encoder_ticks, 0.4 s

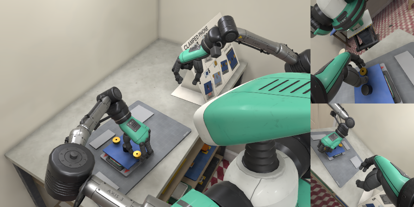R joints 124 64 -73 117 -81 82 -154, 468 -160 251, 1 0 -100, 84 54 1, 34, tips 15 22 124, 24 71 125, 6 72 125, -10 41 66, -21 39 60. L joints 123 29 -112 86 142 -93 -111, 457 81 59, 0 1 -100, 95 33 0, 32, tips 15 -23 125, 24 -71 125, 6 -71 125, -10 -40 66, -21 -39 59. Torso joints 153. Base. Camera -58 425 795, 59 -49 -64, -65 -76 -1
3463,2772,1217,3383,1126,2984,292,34,15,22,124,24,71,125,6,72,125,-10,41,66,-21,39,60,3453,2372,770,3021,3669,995,780,32,15,-23,125,24,-71,125,6,-71,125,-10,-40,66,-21,-39,59,153,0,0,2048

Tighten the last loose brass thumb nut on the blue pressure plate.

3459,2773,1224,3384,1126,2987,293,34,15,22,124,24,71,125,6,72,125,-10,41,66,-21,39,60,3517,2576,731,3238,3631,1350,1277,32,15,-23,125,24,-71,125,6,-70,125,-10,-40,65,-22,-39,60,152,0,0,2048
